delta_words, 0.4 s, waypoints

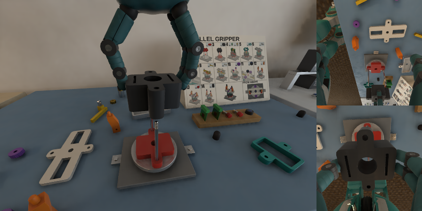R -6 57 182, 0 100 0, 99 0 16, 79, tips 0 -51 146, 12 44 147, -12 44 147. L -288 28 102, 30 95 5, -9 -3 100, 126, tips 0 75 145, 12 -74 147, -12 -74 147. Base. Head -9 30. Camera 252, 0 51 86, 100 0 0

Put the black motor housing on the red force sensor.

R down 29 near 1 tipaway 0 close 15t500517500i500485499m500485499 L right 0 B500500500 E501500
